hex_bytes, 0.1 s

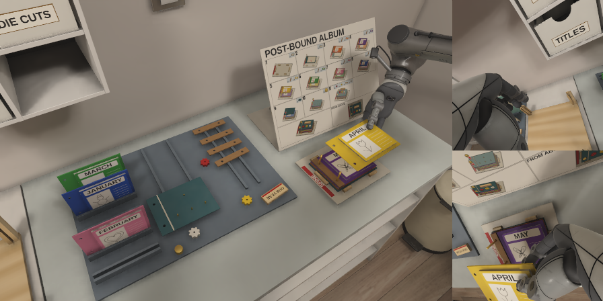R 380 563 597, -46 12 -88, -5 99 16, 0, tips 17 43 134, 25 60 135, 5 57 135, -11 56 131. L -395 307 127, 0 100 0, 81 0 -59, 104, tips 9 10 133, 25 -112 135, 7 -113 135, -11 -113 131. Base. Camera 1473, 0 74 67, 100 0 0

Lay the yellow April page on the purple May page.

81A8497FE800800800FEE800800800800800800800800800800800800800800800800800800000800800800800800800800800800800800800800800800
